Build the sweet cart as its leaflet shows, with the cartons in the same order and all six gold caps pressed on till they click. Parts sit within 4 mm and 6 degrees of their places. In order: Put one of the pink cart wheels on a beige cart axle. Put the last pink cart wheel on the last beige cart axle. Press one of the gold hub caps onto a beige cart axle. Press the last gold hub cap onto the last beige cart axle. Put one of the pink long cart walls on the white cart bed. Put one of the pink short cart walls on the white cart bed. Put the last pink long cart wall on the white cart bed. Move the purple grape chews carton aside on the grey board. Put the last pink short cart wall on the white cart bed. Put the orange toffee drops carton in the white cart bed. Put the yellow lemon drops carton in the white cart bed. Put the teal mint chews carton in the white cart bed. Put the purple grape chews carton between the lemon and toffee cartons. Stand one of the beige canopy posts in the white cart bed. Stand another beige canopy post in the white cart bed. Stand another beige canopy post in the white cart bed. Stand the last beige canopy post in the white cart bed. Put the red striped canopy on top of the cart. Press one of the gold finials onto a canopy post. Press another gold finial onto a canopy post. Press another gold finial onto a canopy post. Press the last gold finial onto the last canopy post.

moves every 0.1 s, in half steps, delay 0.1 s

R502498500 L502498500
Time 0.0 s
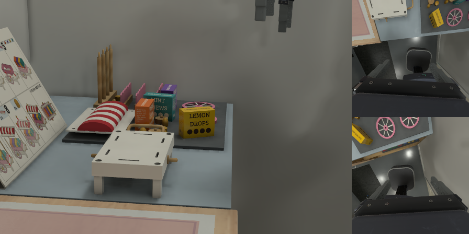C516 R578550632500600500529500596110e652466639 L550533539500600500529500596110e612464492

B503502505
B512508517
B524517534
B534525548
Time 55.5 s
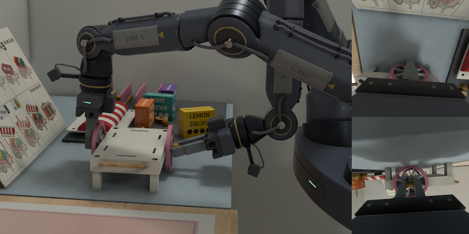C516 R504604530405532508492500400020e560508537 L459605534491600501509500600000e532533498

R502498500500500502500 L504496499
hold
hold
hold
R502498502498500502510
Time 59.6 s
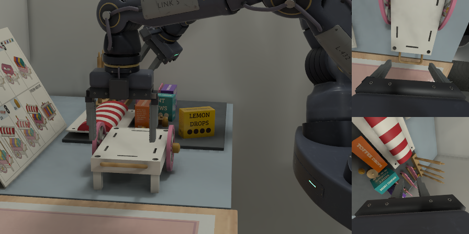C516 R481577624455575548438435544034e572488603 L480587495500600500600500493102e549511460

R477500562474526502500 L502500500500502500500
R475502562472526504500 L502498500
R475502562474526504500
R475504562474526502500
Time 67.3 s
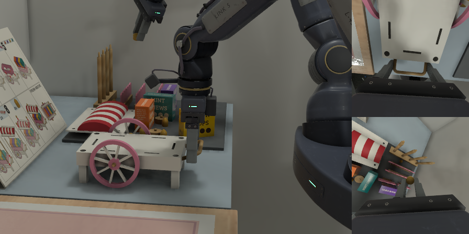C516 R476559648467588535461454580021e571491613 L514603521500600499503501600087e560496479

R528488457514486498500 L499498536500462502500
R528490457514486498500 L495498537500462500500
R528492459514486498500 L491498536500464500500
R528494457514486498500 L489498534500462500500
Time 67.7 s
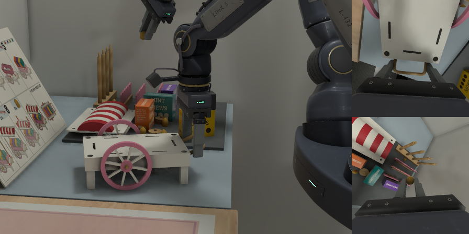C516 R481557641465585540454447571021e579488611 L514603528500600499478501598087e559497487

R528494457514486498500 L485498533500460500500
R530494457514486500500 L483498533500462500500
R530496457514486500500 L480498531500462502500
R528498455514486498500 L480498527500462502500
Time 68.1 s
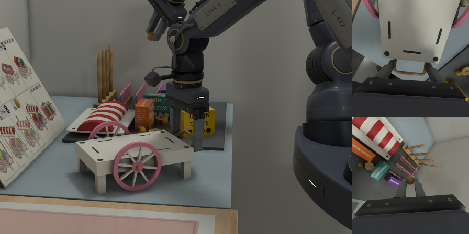C516 R488556631460580545446440559021e586486611 L510603537500600500448501586087e558499494

R528502457512488498500 L478498526500462500500
R528504457512488498500 L473498524500460500500
R528504457514486498500 L471498523500460500500
R526508458514486498500 L470498519500462500500
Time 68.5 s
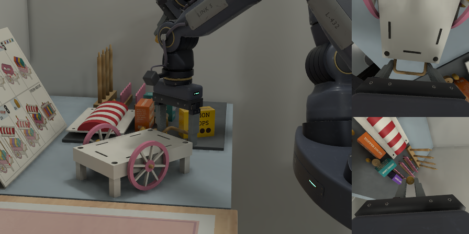C516 R494557622456576548440436547021e591485611 L505603544500600500426501567087e556502502

R526512458514486498500 L468498519500462500500
R527516462514486498500 L468498515500462502500
R525520462514486500500 L465498511500460502500
R523526464514486500500 L465498511500460500500
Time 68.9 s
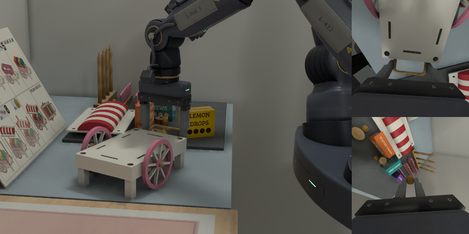C516 R499560613452571551434432533021e592485611 L498603548500600499410501544087e553506508

R518532471514488498500 L469498507500466500500
R517538475512488498500 L472498504500472502500
R511538480512486498500 L478498499500476500500
R508534487512488498500 L484498500500480500500
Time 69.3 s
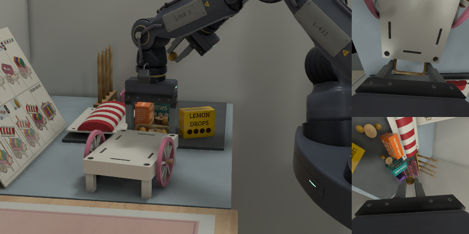C516 R502566608448567553432430521021e589485609 L491603550501600500402501521087e550511512

R505528493508492499500 L492498499500488500500
R503520495506494499500
R504514497504494499500
R504510497504496499500
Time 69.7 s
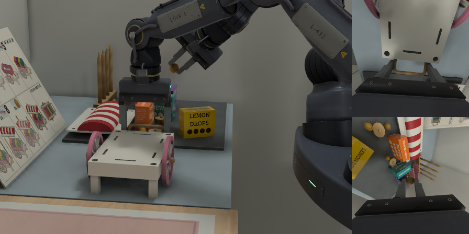C516 R503573605444563554429430510021e585485607 L488603550501600499400501510087e549513513

R502506498
hold
hold
hold
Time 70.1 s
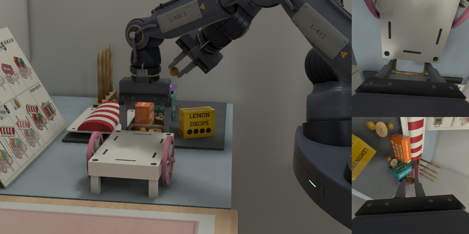C516 R503575605444563554429430507021e583485607 L488603550501600499400501510087e549513513

L502498498500500500515
hold
hold
hold
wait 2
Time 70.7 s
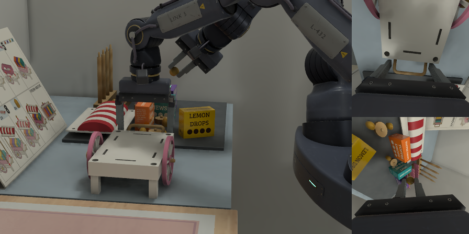C516 R503575605444563554429430507021e583485607 L488603550501600499400501510102e549513513

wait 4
L502480500
L502446500
L502428498500508502460
L501432496500522502460
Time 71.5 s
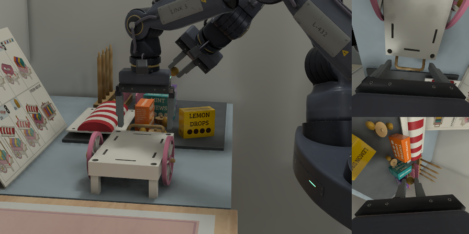C516 R503575605444563554429430507021e583485607 L487595550500600499401500510102e550511512

R502486498504496501500 L497438492498532502460
R503466495508492501500 L492438489496536503500
R505446479514486500500 L489442483498536502460
R508430456522480499500 L485442478498538502460
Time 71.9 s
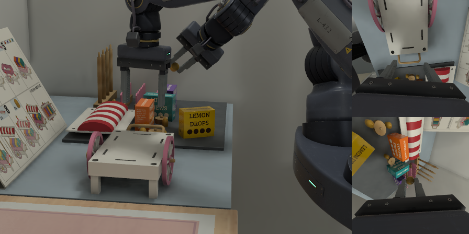C516 R503571604441560554429430501021e586485608 L486582549498600498406499534066e553507510

R512434431526476498500 L477448471499538504460
R516454415526474498500 L473456468499536504460
R518476404526474498500 L470462462496536503460
R520492402526474496500 L465470459496536503462
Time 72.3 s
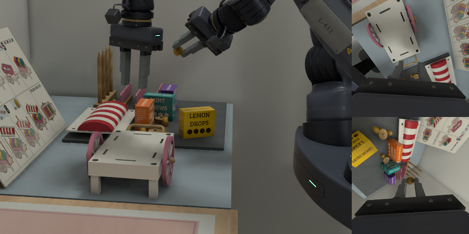C516 R506559591433552553430432478021e589484607 L482572543496600498417497556038e552506505

R519502398526474498500 L463476455498536502500
R519510398526474498500 L463482453498536502500
R519514400526474498500 L463488453499538504500
R519516400526474498500 L461494453497538505500
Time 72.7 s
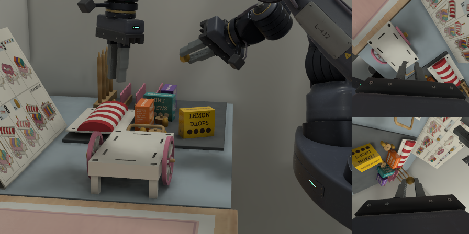C516 R510560567423543548436442449021e579484596 L472567533493600498438497579013e548509501

R519522400526474498500 L460502451497536505500
R518526402524474496500 L463510455498536502500
R516530405524474496500 L465518459498538502500
R514536405526474498500 L468532462497538505500
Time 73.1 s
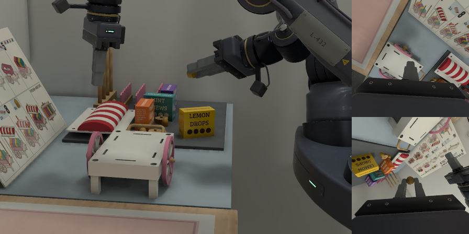C516 R514565545415536539447455428021e571486578 L463568523490600499463498593000e543513497

R512542407526472498500 L473544470497536505500
R511548409526472498500 L480550477499536504500
R505558414526472498500 L488554486498536502500
R499568425526474498500 L495552491496534503500
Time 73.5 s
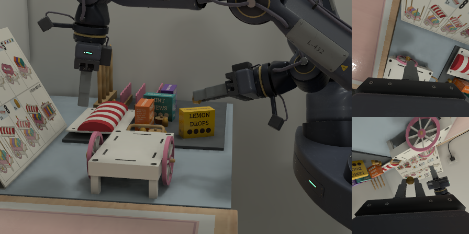C516 R515573528410531530461470413021e565493558 L458577517488599500487498599000e540517493

R495576438524474496500 L497544496498528502500
R490586449526472496500 L500530500498520502500
R485582466524474496500 L502516502500510502500
R483576480520478497500 L502504502500504502500
